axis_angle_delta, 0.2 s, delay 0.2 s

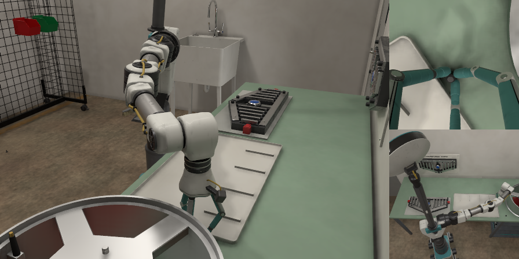R 280 -893 13, 0 0 -100, -98 -22 0, 9, tips 0 -13 199, 5 3 197, -11 9 199. Base. Camera 349 -1563 611, -10 91 -41, 99 11 0

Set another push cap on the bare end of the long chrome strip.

position: 0.4 0.2 4.5; rotation: 0.12 -0.95 0.27 0.7; gripper: 0.0; thumb: 0.0 0.5 -0.1; index: -0.1 0.0 0.0; middle: 0.4 -0.7 -0.2
base: 0.0 0.0 0.0
